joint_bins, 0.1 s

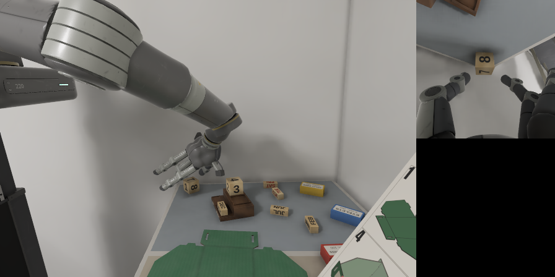R joints 29 103 66 94 136 -66 28, 430 303 74, -46 45 -77, -76 -65 7, 67, tips 0 -46 176, 30 125 156, 0 45 178, -30 125 157. Torso joints 965. Base. Camera 582 -465 392, -11 96 -24, 99 10 -6

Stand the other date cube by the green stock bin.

127 131 127 125 127 129 126 102 128 132 128 128 128 128 128 123 128 128 128 128 128 128 128 128
